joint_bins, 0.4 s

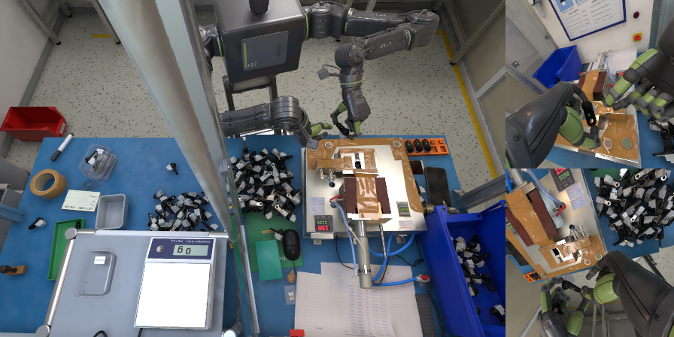R joints 86 13 -60 85 98 -90 147, 456 105 259, -21 91 -36, 14 -34 -93, 6, tips 15 32 124, 15 62 125, 6 43 74, -10 41 65, -21 38 59. L joints 108 55 -87 130 65 -84 96, 456 161 236, 18 -23 -96, -96 -26 -11, 34, tips 16 -13 111, 16 -80 112, 7 -45 64, -10 -42 57, -21 -41 52. Torso joints 446. Base. Camera 862 -201 1014, -41 7 -91, 23 97 -3

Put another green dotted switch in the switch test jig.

122 142 118 161 102 149 97 15 128 128 128 128 128 128 128 128 128 128 128 128 128 128 128 120 135 122 104 135 153 66 50 128 128 128 128 128 128 128 128 128 128 128 128 128 128 128 129 128 128 128
